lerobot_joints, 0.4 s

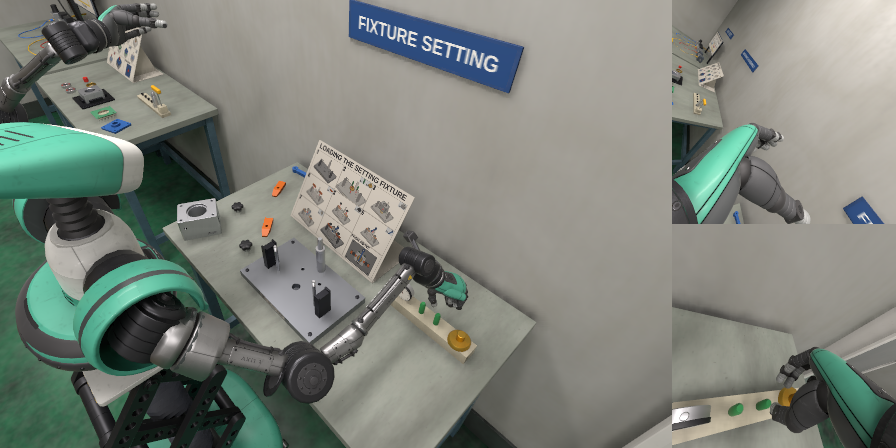R joints 45 38 -18 72 20 -77 36, 620 -442 126, 0 1 -100, 83 -56 0, 28, tips 15 25 124, 24 69 125, 7 68 125, -10 40 66, -21 39 60. L joints 32 109 30 127 67 -80 144, 382 335 693, 96 -25 -10, -25 -97 -4, 96, tips 15 12 123, 21 -106 124, 4 -106 125, -13 -107 122, -28 -104 102. Torso joints 329. Base. Camera 8 -691 963, 50 53 -68, 73 -68 0
{"right_j1.pos": 45.1, "right_j2.pos": 37.7, "right_j3.pos": -18.1, "right_j4.pos": 72.0, "right_j5.pos": 20.5, "right_j6.pos": -76.9, "right_j7.pos": 36.3, "right_grip.pos": 29, "right_thumb_x.pos": 15.0, "right_thumb_y.pos": 25.2, "right_thumb_z.pos": 124.2, "right_index_x.pos": 23.8, "right_index_y.pos": 68.5, "right_index_z.pos": 125.2, "right_middle_x.pos": 6.5, "right_middle_y.pos": 68.1, "right_middle_z.pos": 124.9, "right_ring_x.pos": -10.0, "right_ring_y.pos": 40.2, "right_ring_z.pos": 66.3, "right_little_x.pos": -21.4, "right_little_y.pos": 39.1, "right_little_z.pos": 59.6, "left_j1.pos": 32.2, "left_j2.pos": 108.7, "left_j3.pos": 30.0, "left_j4.pos": 127.1, "left_j5.pos": 66.9, "left_j6.pos": -79.9, "left_j7.pos": 143.5, "left_grip.pos": 100, "left_thumb_x.pos": 15.0, "left_thumb_y.pos": 12.0, "left_thumb_z.pos": 123.1, "left_index_x.pos": 21.1, "left_index_y.pos": -105.7, "left_index_z.pos": 124.2, "left_middle_x.pos": 4.0, "left_middle_y.pos": -106.2, "left_middle_z.pos": 125.3, "left_ring_x.pos": -12.6, "left_ring_y.pos": -106.9, "left_ring_z.pos": 121.5, "left_little_x.pos": -28.2, "left_little_y.pos": -104.4, "left_little_z.pos": 102.2, "t1.pos": 329.3, "forward.pos": 0.0, "left.pos": 0.0, "turn_left.pos": 0.0}

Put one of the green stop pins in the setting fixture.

{"right_j1.pos": 42.4, "right_j2.pos": 37.7, "right_j3.pos": -17.8, "right_j4.pos": 71.8, "right_j5.pos": 20.1, "right_j6.pos": -74.2, "right_j7.pos": 36.9, "right_grip.pos": 29, "right_thumb_x.pos": 14.8, "right_thumb_y.pos": 25.1, "right_thumb_z.pos": 124.2, "right_index_x.pos": 23.8, "right_index_y.pos": 68.6, "right_index_z.pos": 125.2, "right_middle_x.pos": 6.5, "right_middle_y.pos": 68.1, "right_middle_z.pos": 124.9, "right_ring_x.pos": -10.0, "right_ring_y.pos": 40.3, "right_ring_z.pos": 66.8, "right_little_x.pos": -21.3, "right_little_y.pos": 39.2, "right_little_z.pos": 60.0, "left_j1.pos": 32.2, "left_j2.pos": 108.7, "left_j3.pos": 30.0, "left_j4.pos": 127.1, "left_j5.pos": 66.9, "left_j6.pos": -79.9, "left_j7.pos": 143.6, "left_grip.pos": 100, "left_thumb_x.pos": 15.0, "left_thumb_y.pos": 12.0, "left_thumb_z.pos": 123.1, "left_index_x.pos": 21.1, "left_index_y.pos": -105.6, "left_index_z.pos": 124.2, "left_middle_x.pos": 4.0, "left_middle_y.pos": -106.2, "left_middle_z.pos": 125.3, "left_ring_x.pos": -12.6, "left_ring_y.pos": -106.9, "left_ring_z.pos": 121.5, "left_little_x.pos": -28.2, "left_little_y.pos": -104.4, "left_little_z.pos": 102.2, "t1.pos": 329.3, "forward.pos": 0.1, "left.pos": 0.2, "turn_left.pos": 0.0}
